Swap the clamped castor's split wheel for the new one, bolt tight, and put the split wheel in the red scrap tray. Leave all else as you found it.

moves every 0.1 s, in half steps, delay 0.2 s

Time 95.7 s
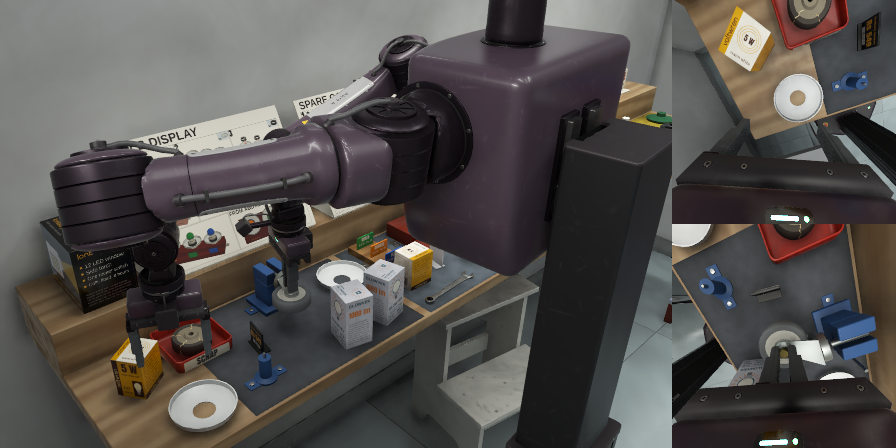C529 R477678508499600500489500599012e537576538 L434669444500600500596500527096e448566379

R508498499498618500500
R508498499500616500500
R509498497498616500500
R509498497498616500500e499512496
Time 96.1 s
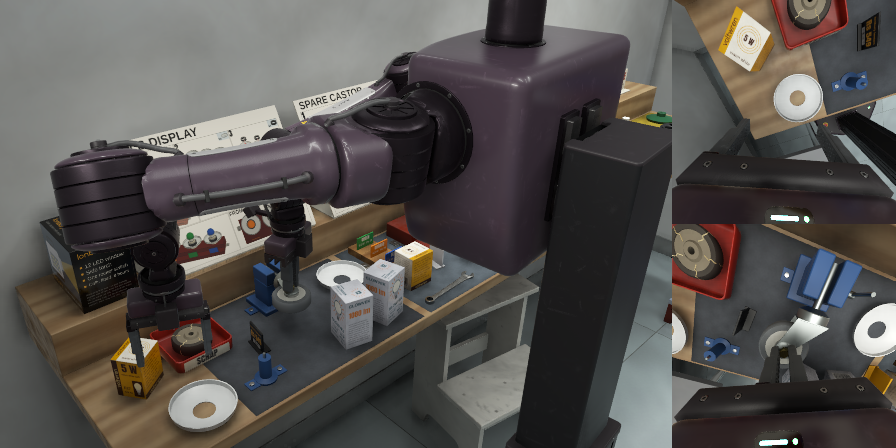C529 R477678508499600500562500579012e540584538 L434669444500600500596500527096e448566379

R507498497498616498500e493496493
R507498497498616498500e495502493
R507498497498616500500e495502495
R507498497498616500500e495502495
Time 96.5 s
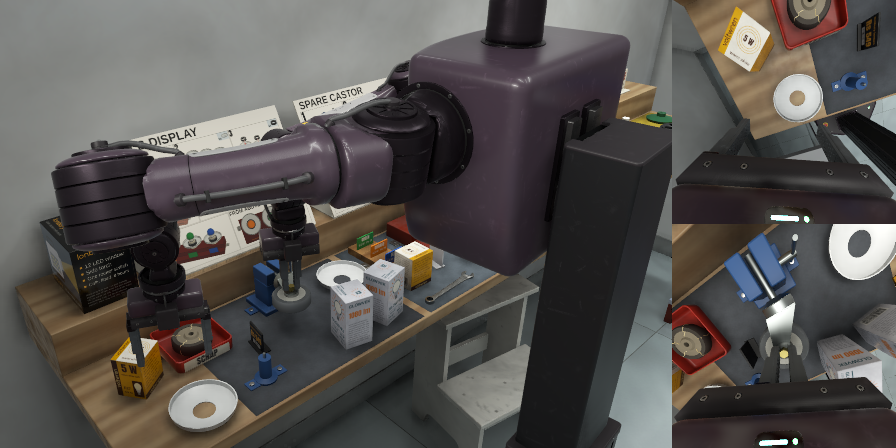C529 R477678508500600500600500504012e540585538 L434669444500600500596500527096e448566379

R507498497498616500500e497504495
R507498497498616500500e495498495
R504498499498616500500e497502495
R504498499498616500500e497504495
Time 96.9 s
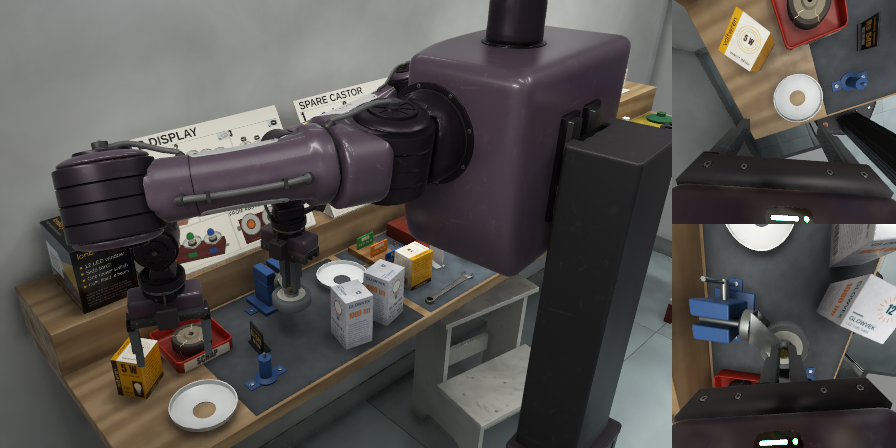C529 R477679508500600500558500419012e540585538 L434669444500600500596500527096e448566379

R504498499498616500500e497502495
R504498499498606500510e495500495
R504498499500566500509
R504498499500524500500
